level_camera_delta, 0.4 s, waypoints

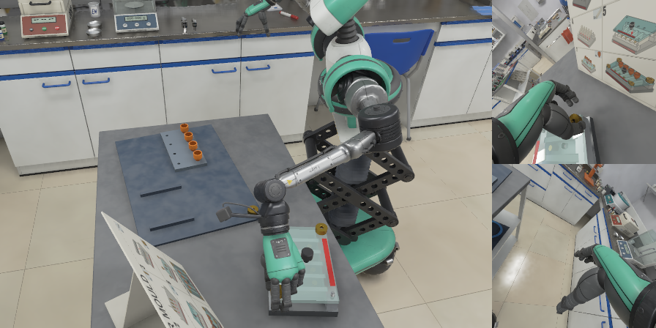R 47 638 1677, 0 100 0, -100 0 2, 96, tips 15 -12 123, 21 106 124, 4 106 125, -13 107 122, -28 104 102. L 80 770 542, 2 99 -10, -25 10 96, 40, tips 17 -19 124, 23 -74 126, 6 -74 125, -10 -40 66, -21 -39 60. Base. Camera 844, 2 61 79, 100 -3 0

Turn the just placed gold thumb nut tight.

R500500500 L537500488501500500499t498499501i500500500m501500500r501500499l501500500 B500500500
